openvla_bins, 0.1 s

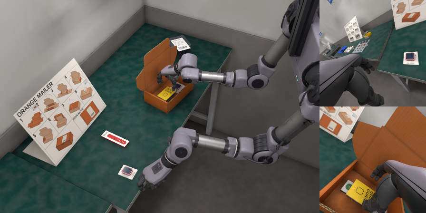R 38 -109 1861, -3 69 72, -79 -46 40, 64, tips 15 7 124, 24 87 125, 5 86 125, -11 40 66, -27 38 60. L -26 298 1413, 0 70 71, 94 -25 25, 71, tips 15 -4 125, 24 -90 126, 5 -90 126, -11 -40 66, -27 -37 60. Base. Camera 2112, 0 -70 -71

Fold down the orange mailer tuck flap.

132 125 121 128 128 128 170 128 128 128 128 128 128 128 128 128 128 128 128 128 128 128 128 128 128 128 128 128 190 128 128 128 128 128 128 128 128 128 128 128 128 128 128 128 128 128 128
